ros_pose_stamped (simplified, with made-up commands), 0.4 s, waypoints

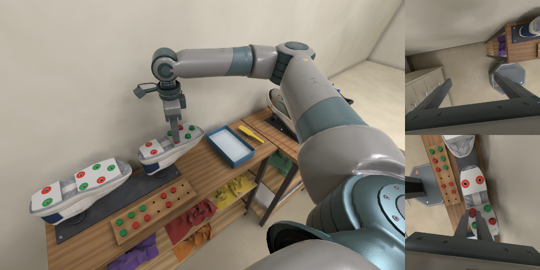R 569 -224 194, -1 0 -100, 93 -36 -1, 20. L 428 533 295, 0 0 -100, 0 -100 0, 128. Base. Head -33 44. Camera 124 -44 649, 60 -40 -69, -55 -83 0
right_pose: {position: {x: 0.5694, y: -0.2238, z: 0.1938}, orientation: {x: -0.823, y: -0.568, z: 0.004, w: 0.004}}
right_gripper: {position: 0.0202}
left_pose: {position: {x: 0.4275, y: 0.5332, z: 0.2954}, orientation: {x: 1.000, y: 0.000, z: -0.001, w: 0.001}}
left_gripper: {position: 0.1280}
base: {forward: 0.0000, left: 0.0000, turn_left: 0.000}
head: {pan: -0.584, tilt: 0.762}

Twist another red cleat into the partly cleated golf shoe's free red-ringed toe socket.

right_pose: {position: {x: 0.5706, y: -0.2243, z: 0.1901}, orientation: {x: -0.821, y: -0.571, z: -0.001, w: 0.001}}
right_gripper: {position: 0.0005}
left_pose: {position: {x: 0.4269, y: 0.5335, z: 0.2955}, orientation: {x: 1.000, y: 0.000, z: -0.001, w: 0.000}}
base: {forward: -0.0001, left: -0.0002, turn_left: 0.000}
